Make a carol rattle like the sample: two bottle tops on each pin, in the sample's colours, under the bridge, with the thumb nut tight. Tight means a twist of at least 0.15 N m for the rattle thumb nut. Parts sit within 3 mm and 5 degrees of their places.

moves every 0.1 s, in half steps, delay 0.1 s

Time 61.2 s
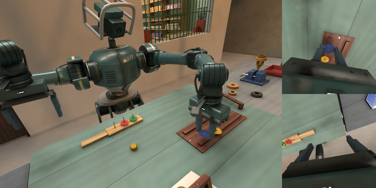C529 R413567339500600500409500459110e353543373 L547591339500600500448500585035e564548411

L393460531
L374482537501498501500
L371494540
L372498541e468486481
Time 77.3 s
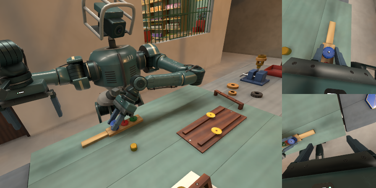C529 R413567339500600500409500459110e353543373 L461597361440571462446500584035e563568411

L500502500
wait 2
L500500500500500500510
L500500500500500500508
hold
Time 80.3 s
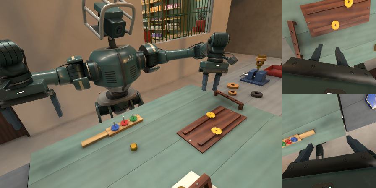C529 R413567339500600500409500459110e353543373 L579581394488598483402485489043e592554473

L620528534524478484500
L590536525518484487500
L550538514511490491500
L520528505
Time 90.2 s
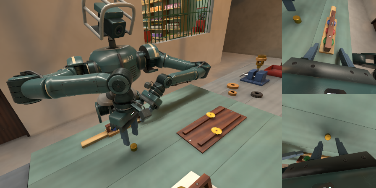C529 R485593337500600500447500415042e410540347 L488601379433561457446500584068e586575446

hold
R499498499
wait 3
L500500500500500500469
hold
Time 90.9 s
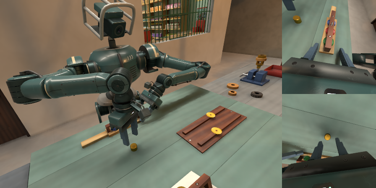C529 R484593337500600500447500415042e409540347 L488601379433561457446500584068e586575446

hold
hold
hold
hold
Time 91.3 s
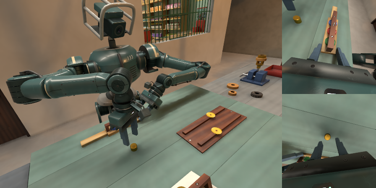C529 R484593337500600500447500415042e409540347 L488601379433561457446500584048e586575446

R501508501
R503520503
R504538504
R504552504
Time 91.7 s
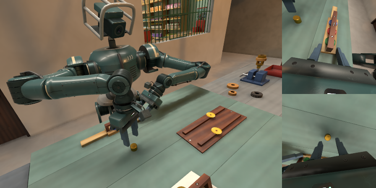C529 R485595337500600499447500415042e409541347 L488601379433561457446500584047e586575446

R503552503501498501500
R501538501
R500522500
hold
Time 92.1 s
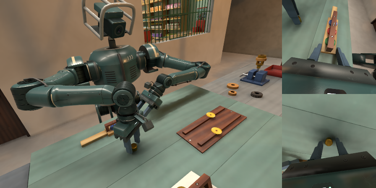C529 R485604338499600500448500415042e410545346 L488601379433561457446500584047e586575446

R500502500
hold
hold
R500500500500500500473
hold
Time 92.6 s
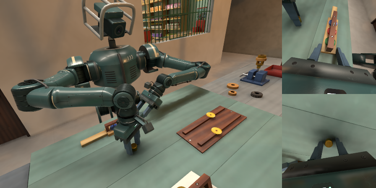C529 R485606338500600500448500415042e410546346 L488601379433561457446500584047e586575446

hold
hold
hold
hold
R500492500
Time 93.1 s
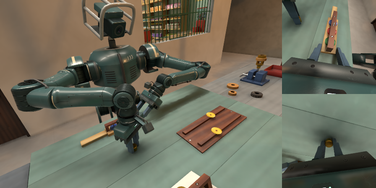C529 R485606338500600500448500415025e410546346 L488601379433561457446500584047e586575446

R500480500
R500456500
R500430500500496500500e499462507
R496412516500488500500
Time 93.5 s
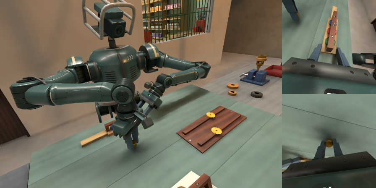C529 R485599338500600500448500415025e410544347 L488601379433561457446500584047e586575446

R490408543500476500500
R481426573500470500500
R474458600500468500500
R473486610500470500500
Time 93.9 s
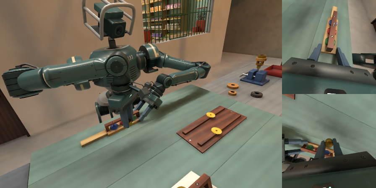C529 R483582349500600500464500407025e408535349 L488601379433561457446500584047e586575446

R474502603501472501500e486490503
R481514575501480501500e493494502
R488522544501490501500
R495520520503496500500
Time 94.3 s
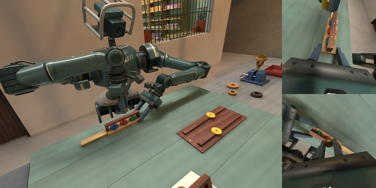C529 R478583368500600500480500402025e404533349 L488601379433561457446500584047e586575446

hold
R501502501
hold
hold
hold
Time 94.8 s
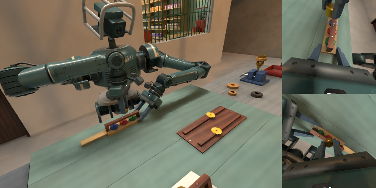C529 R477585369500600501481501402025e404534349 L488601379433561457446500584047e586575446

hold
R500502500
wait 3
R499500501
R494502503
R493504504
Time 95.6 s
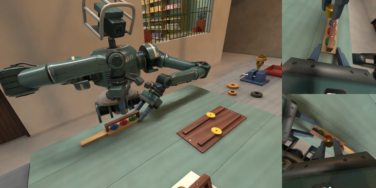C529 R477585369500600501481501402025e404534349 L488601379433561457446500584047e586575446

R493506504
R493506504
R490506504
R490506504
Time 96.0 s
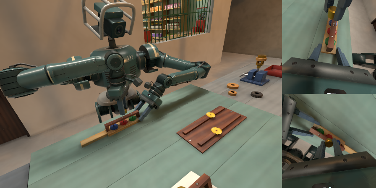C529 R476586370500600501481501402025e403535349 L488601379433561457446500584047e586575446

R493506504
R493508504
R493508504
R494508503
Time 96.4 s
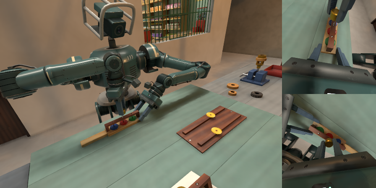C529 R474588371500600501481501402025e402536349 L488601379433561457446500584047e586575446

R496510502
R497510500
R500510500497500500500
R500512500
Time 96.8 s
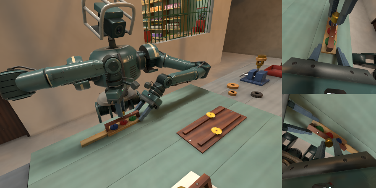C529 R473590371500600501481501402025e401537349 L488601379433561457446500584047e586575446

R499512501
R500512500
R500510500
R500510500
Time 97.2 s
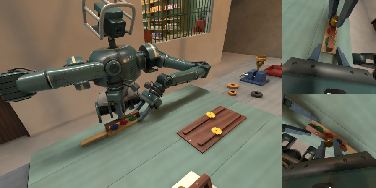C529 R473592372500600500481500402025e401538348 L488601379433561457446500584047e586575446

R500510500
R500500500
hold
hold
hold
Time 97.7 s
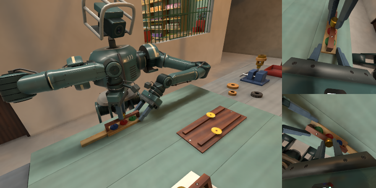C529 R473593372500600500481500402025e401538348 L488601379433561457446500584047e586575446

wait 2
R499500501500548500500
R499500501501598499500
R500500500501620499500e497480506
R500500500501622499500
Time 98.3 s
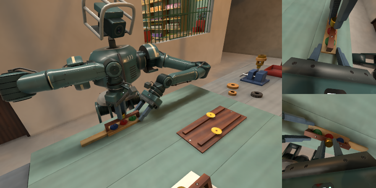C529 R473593372500600499450500414025e401537349 L488601379433561457447500585047e586575446

R500500500501624499500
R500500500501624499500e497480506
R500500500503622497500
R501500501503622497500
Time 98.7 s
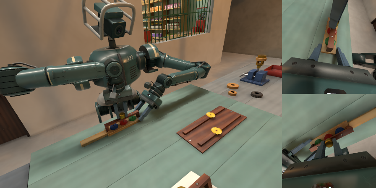C529 R473593372499600499401499485025e401533350 L488601379433561457447500585047e586575446

R501500501500622497500e496478507
R501500501500622497500
R500500500500622497500e500474511
R500500500501622499500
